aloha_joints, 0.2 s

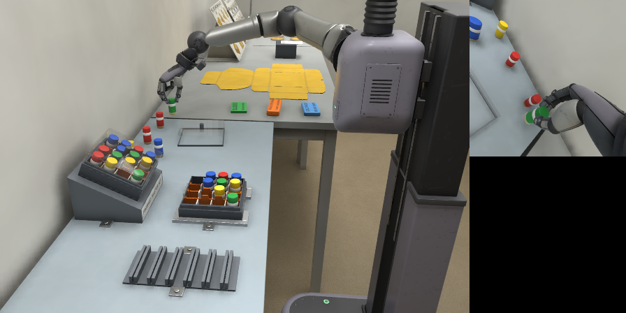R joints 110 59 55 74 -69 -40 -10, 604 -329 91, 0 0 -100, 96 29 0, 17, tips 13 24 105, 20 53 106, 5 54 106, -9 34 50. Torso joints 719. Base. Camera 264 992 533, 9 -90 -43, -100 -10 0
[1.920, 1.037, 0.959, 1.295, -1.208, -0.693, -0.176, 0.21, 0.013, 0.024, 0.105, 0.020, 0.053, 0.106, 0.005, 0.054, 0.106, -0.009, 0.034, 0.050, 0.719, 0.000, 0.000, 0.000]

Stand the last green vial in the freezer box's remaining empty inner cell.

[2.009, 1.062, 0.923, 1.543, -1.385, -0.684, 0.054, 0.02, 0.014, 0.038, 0.101, 0.019, 0.047, 0.104, 0.005, 0.046, 0.103, -0.009, 0.035, 0.048, 0.719, 0.000, 0.000, 0.000]
